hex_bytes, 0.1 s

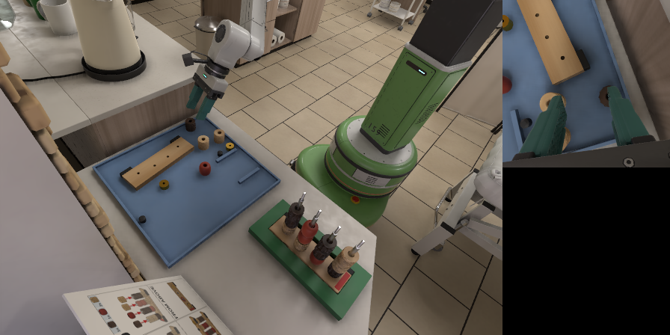R -105 544 657, -40 87 -29, -58 0 81, 48. Base. Camera 1366, 8 77 64, 99 -11 0

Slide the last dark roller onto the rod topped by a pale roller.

7DE84E86F7FC7F881A7C3800800800
